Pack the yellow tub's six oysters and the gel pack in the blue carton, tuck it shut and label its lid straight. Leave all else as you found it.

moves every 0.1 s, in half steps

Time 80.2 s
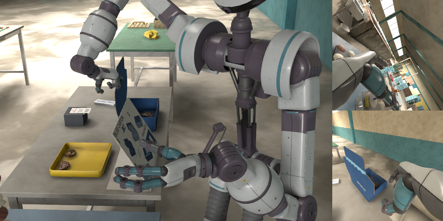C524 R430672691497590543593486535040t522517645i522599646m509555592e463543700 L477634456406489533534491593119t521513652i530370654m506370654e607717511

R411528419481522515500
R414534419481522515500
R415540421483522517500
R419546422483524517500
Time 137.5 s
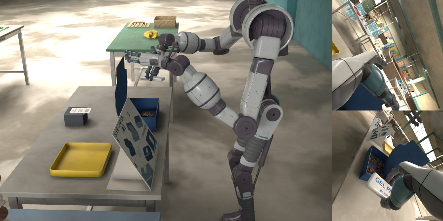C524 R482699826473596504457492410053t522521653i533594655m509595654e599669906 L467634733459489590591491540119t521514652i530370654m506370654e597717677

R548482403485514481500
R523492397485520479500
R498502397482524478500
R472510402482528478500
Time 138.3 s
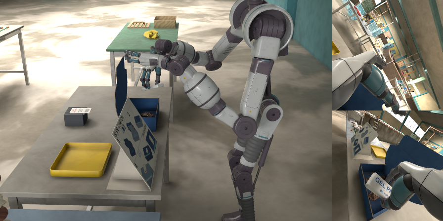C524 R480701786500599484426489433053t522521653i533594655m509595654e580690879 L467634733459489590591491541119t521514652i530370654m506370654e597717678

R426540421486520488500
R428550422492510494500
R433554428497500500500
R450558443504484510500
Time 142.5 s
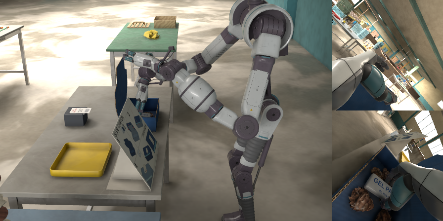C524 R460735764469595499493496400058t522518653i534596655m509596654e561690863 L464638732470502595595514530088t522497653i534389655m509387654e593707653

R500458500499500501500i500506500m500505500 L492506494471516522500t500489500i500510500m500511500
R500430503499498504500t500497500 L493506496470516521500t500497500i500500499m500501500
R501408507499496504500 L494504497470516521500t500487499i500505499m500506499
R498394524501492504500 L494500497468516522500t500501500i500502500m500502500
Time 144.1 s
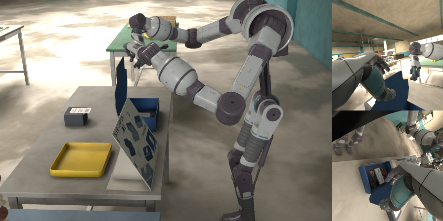C524 R454671814460592496547517413067t522514653i534602655m509601654e550653889 L462642731489570570564559451065t521485653i534399655m509399654e568670621

R423498538499470496500 L497502503470518518500
R430520514499476493500 L496506501470518518500
R449520502502484493500 L496506501470518518500
R475512497 L497504503470518518500
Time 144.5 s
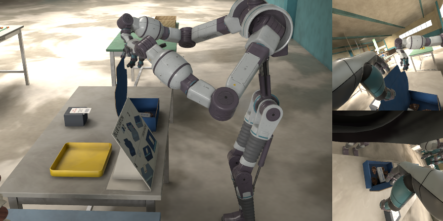C524 R442674817466593489561513422067t522514653i534602655m509601654e539649880 L461643731487582556549554432065t521485653i534399655m509399654e561664622

L500504503470520518500
L499508501470522518500
L496510499471522519500
L492514494473522518500
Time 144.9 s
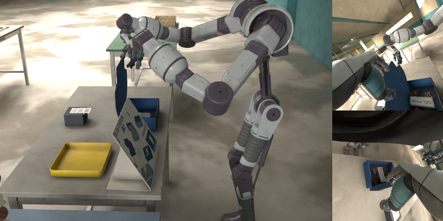C524 R442674817465593490561514422067t522514653i534602655m509601654e538648879 L460645731483590540531544416065t521485653i534399655m509399654e554659623

L489516491473524518500
L489518488474526517500
L489520486474526517500
L486522483477528517500
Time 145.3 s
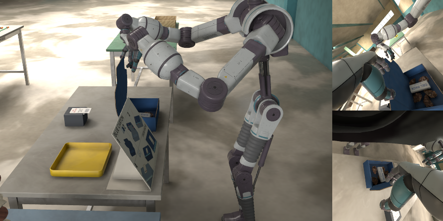C524 R441674817465593490561514422067t522514653i534602655m509601654e538648879 L458650727477594527510530405065t521485653i534399655m509399654e549655625

L483524480479530515500
L481528474480530514500
L478532471480530514500
L475532468480532514500
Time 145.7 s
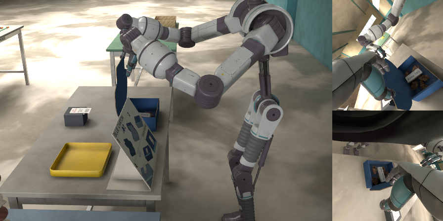C524 R441674817465593490561514422067t522514653i534602655m509601654e538649879 L454655723473594521489518402065t521485653i534399655m509399654e545653628

L476534470481534512500
L474534470483534511500
L472534471483534511500
L469534474483534511500
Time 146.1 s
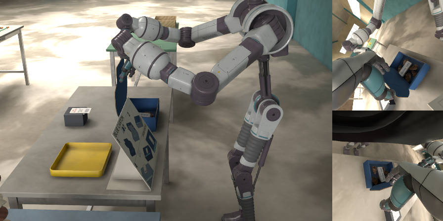C524 R441674817465593490560514422067t522514653i534602655m509601654e538648879 L448663716468593516462503408065t521485653i533399655m509399654e541650631

L468534478483534511500
L463534485484536510500
L461534491486536508500
L458532499486534505500
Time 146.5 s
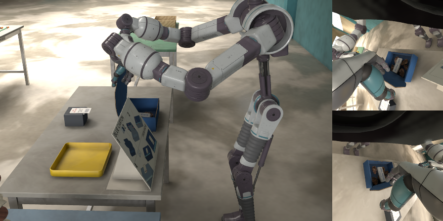C524 R441674817465593490561514422067t522514653i534602655m509601654e538648879 L441670713466593516440492421065t521485653i533399655m509399654e534648637

L457528505487530504500
L467520509491522503500
L479512507496514501500
L491506503497506500500
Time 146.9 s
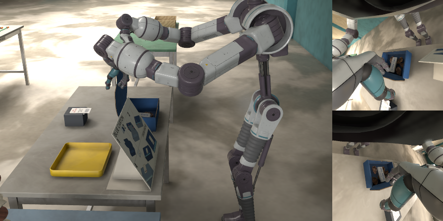C524 R441674817465593490561514422067t522514653i534602655m509601654e538648879 L435674714467593516430487430065t521485653i533399655m509399654e528645645

hold
hold
hold
L500502500
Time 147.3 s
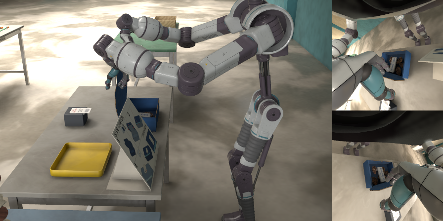C524 R442674817465593490561514422067t522514653i534602655m509601654e538648879 L435674714467593516429487431065t521485653i533399655m509399654e527644646

hold
hold
R500500500
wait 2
R497512486 L500512514
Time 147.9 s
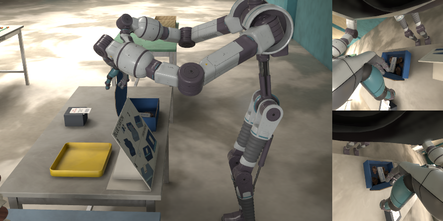C524 R441674817465593490560514422067t522514653i534602655m509601654e538649879 L435674714467593516429487431065t521485653i533399655m509399654e527644646

R498526469 L501524533e497506511
R499546450 L500544552
R498552446 L500550558
R499552456497506500500 L502552548503494500500
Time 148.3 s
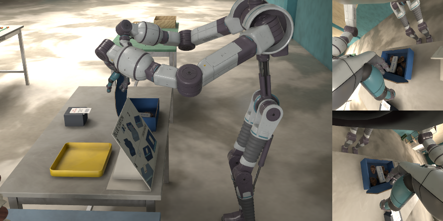C524 R441683807466593490560514421067t522514653i534602655m509601654e537652875 L435683724467593515429487431065t521485653i533399655m509399654e526647650

R499542473493514498500 L502542531504486499500
R500520486490524498500 L503522517509476497500
R503506489487532498500 L505506511511468495500
R504496493486536497500 L507498504514464495500
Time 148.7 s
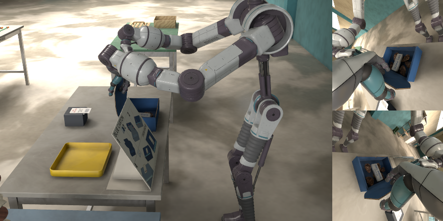C524 R441687804465593490548508413067t522514653i534602655m509601654e540658875 L435687728467593515440492420065t521485653i533399655m509399654e529653650

R509496494485538495500 L508496506514462495500
R510496496485538495500 L510496502514462495500
R513496496483538497500e540520530 L514496503514462495500
R514494495484538498500t500501500 L515494505516462496500
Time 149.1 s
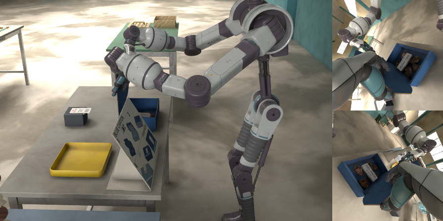C524 R443686803466593489520496402068t520514653i534602655m510602655e547662879 L438685729467593515467503406066t520486653i533399655m509398654e535658645

R514494495484538498500t501501500m499499500 L515496505514462495500
R513494490484538498500t502501500 L515496507514462495500e537522470
R512494489485538495500t503501500 L514496509516462496500m500501500e537520470
R513494487485538495500t504501500m498499500 L515496513516462496500t503499500
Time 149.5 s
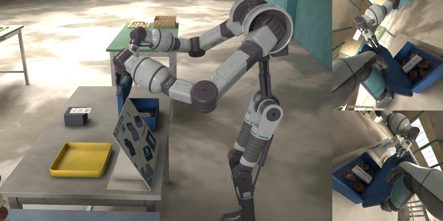C524 R446685801466593490497488401067t519514653i534602655m510601655e555666884 L440685730467593515489512401066t519486653i533399655m510399654e542663639

R514496483484540498500 L517496514516460496500t504499500
R513496479484540498500t504501500m498500500 L517496520516460496500
R512494475484538498500t505501500m498501500 L517496526516462496500t504499500m499499501
R511494465486536497500 L515496533514464495500t505499500m499498501
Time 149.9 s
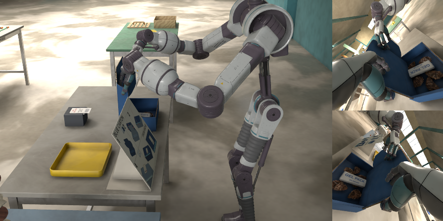C524 R449683797466593489468478408066t520514653i534602655m509598654e561671886 L444683734467593515519522404066t520486653i533399655m509400655e549668635

R508498456487532498500m499503500 L513498540511468495500
R504498452490522498500m499504500 L511498545509478497500m499498500
R502500456496512499500 L509500544504488499500t504497500m499498500
R499500470t504503500m500504500 L504500530
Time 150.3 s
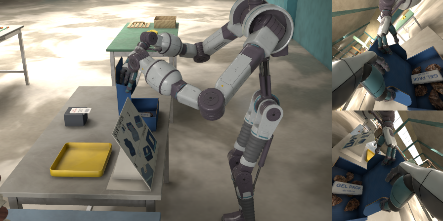C524 R449683788465593489456474414067t522513653i534602655m508601654e562675882 L446683742467593515533526409068t522487653i533399655m508398655e550671638

R499500490t503503501 L500500511m501500500
R498492510500498500500t503504501 L499490490500502500500t503496501
R500478525501494501500t502504501 L498478474499506501500t502496501
R498456538506486503500t501503500m501500501 L492456460494516503500
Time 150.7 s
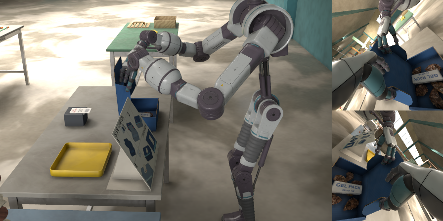C524 R449680791465593489458474413067t524515654i534602655m508603654e562674883 L445680739467593515530526408066t524485654i533399655m509398655e550670637

R496442545508478503500t499503500m501499501 L489444455493522504500t500496500
R495444541510476502500t499502499m501498500 L488442462493522504500t499497500
R494458528508480500500t498500500 L491456473493520501500t498499499
R496476513504488499500t498498500 L495474489t497502499
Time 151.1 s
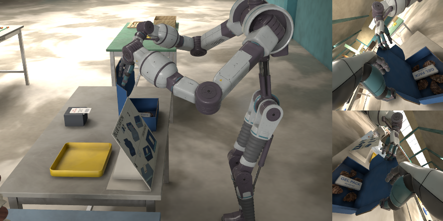C524 R448670798465593489472479406064t523517654i534602655m509602654e558666887 L443670733467593516515522404063t523483653i533399655m509398655e546663634

L497488497497506500500
L500500500
hold
R501498501 Lt500501500
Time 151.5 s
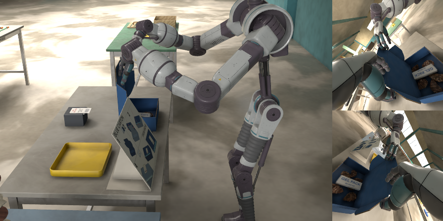C524 R448669798465593489473479406066t522515654i534602655m509601654e557665887 L443669733467593516514521403065t521485653i533399655m509398655e545661635

hold
hold
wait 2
R514490509500506497500 L508488500504496501500
R528478520499512493500 L518474499510490502500
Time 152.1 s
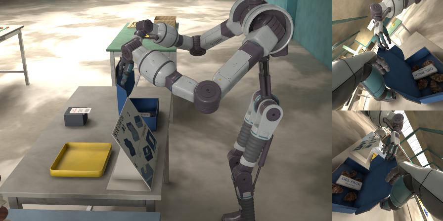C524 R448669798466593489472479406066t522515654i534602655m509601654e558664888 L443669733467593516514521403066t521485653i533399655m509398655e545662634

R538464539495518486500 L524458502516484502500
R536460554489522480500 L524450507521478502500
R510470574483524477500 L517452514524474499500
R482488585479524476500 L508458520524472496500
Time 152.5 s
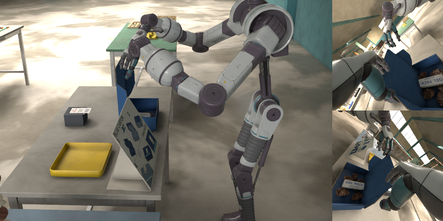C524 R456662807474596489458478412066t522515654i534602655m509601654e563660895 L447660733464591522526532409066t521485653i533399655m509398655e550664631

R457506586476526476500 L497466523524470496500
R448522573476526476500 L493474521524470499500
R448544544481524474500 L493482518524470502500
R452562516485524473500 L494488517524472505500
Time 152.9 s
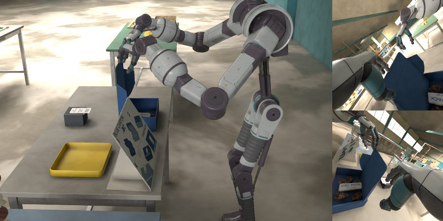C524 R448664822488596476439474425066t522515654i534602655m509601654e564661895 L447654738461587529544546423066t521485653i533399655m509398655e553669633

R454578489486524471500 L494490514525472506500
R454586478488522470500 L493494513524472507500
R457590470488520470500 L496496513524472507500
R464582468489518472500 L497496514525472506500
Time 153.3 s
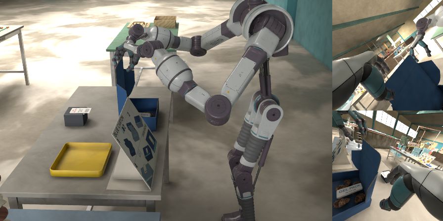C524 R439682820506594466422483440066t522515654i534602655m509601654e557666886 L445651741450579535557561445066t521485653i533399655m509398655e558680639

R477562467493512476500 L500500514527474508500
R489538472497504483500 L500500514528474509500
R497516483 L497506517528474509500
L491512522527474508500
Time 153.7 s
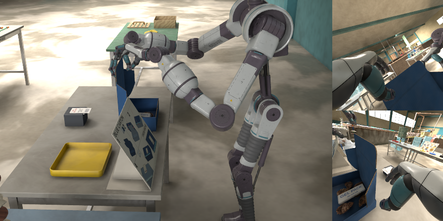C524 R436691814517591462418492444066t522515654i534602655m509601654e553668880 L444651744440569540562572469066t521485653i533399655m509398655e566696654

L483524528525476509500
L475528532522480509500
L478528526515484507500
R499500499 L483520519511490506500
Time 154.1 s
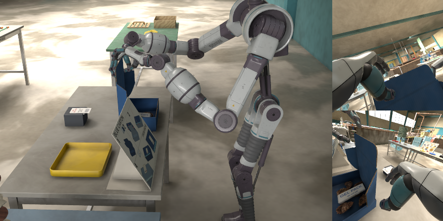C524 R436691814517591462418492444066t522515654i534602655m509601654e553668880 L440655750432560542562578489066t521485653i533399655m509398655e574709676

L491510508506494503500
L497504503
hold
hold
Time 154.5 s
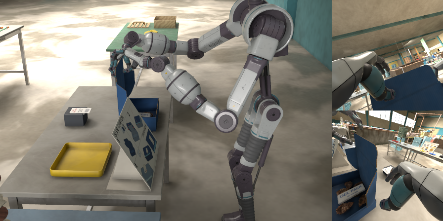C524 R436691814516591462418492444066t522515654i534602655m509601654e553668880 L439656751430558541561579493066t521485653i533399655m509398655e576710681

hold
hold
hold
R499498499
hold
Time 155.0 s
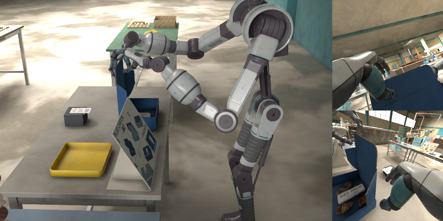C524 R436691814516591462418492444066t522515654i534602655m509601654e553668880 L439656751430558541561579493066t521485653i533399655m509398655e576711681

hold
hold
L484512501
L470524501
L469544502500500506500
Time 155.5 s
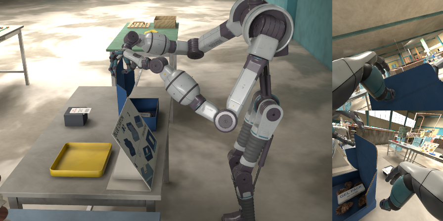C524 R436691814516591462418492444066t522515654i534602655m509601654e553668880 L437658751430558541561579493066t521485653i533399655m509398655e575710681

L479556501501500513500
L496556501501500521500
L510540499502500528500
L518526499502500534500
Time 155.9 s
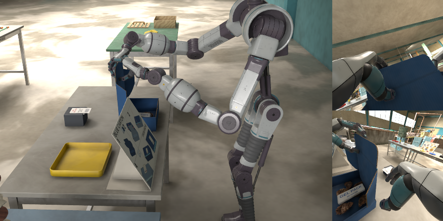C524 R436691814517591462418492444066t522515654i534602655m509601654e552668880 L434668751423548542550586493066t521485653i533399655m509398655e582713681

L520520500501500538500
L520516500502500540500
L520518500502500540500i500502500
L520520500502502537500i500503500
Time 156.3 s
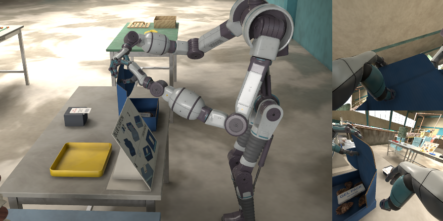C524 R436691814516591462418492444066t522515654i534602655m509601654e553668880 L438670751413526542526596495068t522485653i534395654m509398655e590716682

L521522502501502533500i500505500
L525528500502500523500t499500501
L528536500501500513500t498501501i500507501
L528544500i500511501
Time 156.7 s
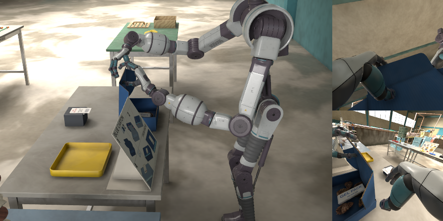C524 R436691814516591462418492444066t522515654i534602655m509601654e553668880 L443672750410511542511599496069t522485653i534391654m509398655e596718682

L523552500t500497500i499507501m500502500
L513560502t501490499i499510500m499505499
L504554501499500499500t502482498i499511500m499509498
L501546501497500494500t501482497i499512500m499509498
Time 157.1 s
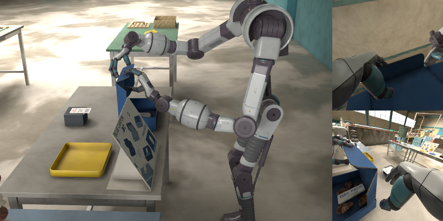C524 R436691814516591462418492444066t522515654i534602655m509601654e553668880 L448682750410510542509599496059t522476653i534395654m509399655e601719682

L501540499493500487500t499509500i500504500m500499500
L503528497490500479500i500502500m500499500
L506518497488500473500m501498500
L506510497489500477500i500502500
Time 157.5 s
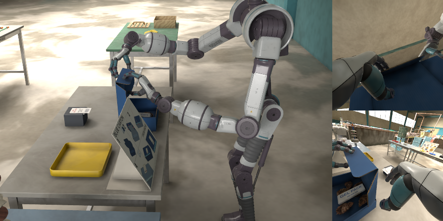C524 R436691814516591462418492444066t522515654i534602655m509601654e553668880 L449687750411520541518598492065t521482653i534397655m509396654e603719679

L506510497492500483500i500503500m500504500
Lm500505500
L500504500497500494500i500504500m500506500
L499492501497500491500i500504500m500508500
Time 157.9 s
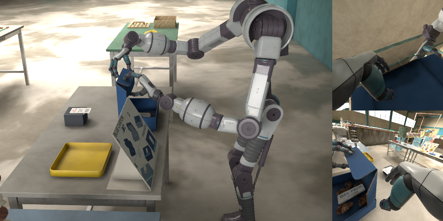C524 R436691814516591462418492444066t522515654i534602655m509601654e553668880 L451688749413530540527596487069t521485653i534397655m509394655e604718676

L500476500495500489500i500504500m500508500
L499454499493500484500m500508499
L496440499492500480500m500506499
L490438498492500480500
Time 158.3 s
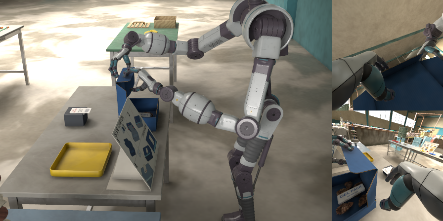C524 R436691814516591462418491444066t522515654i534602655m509601654e552668880 L450680749417539539536592483064t521485653i534400655m509402654e600717672

L487448498492500483500m500501500
L492470500m500497500
L497486500i500498500m500496500
hold
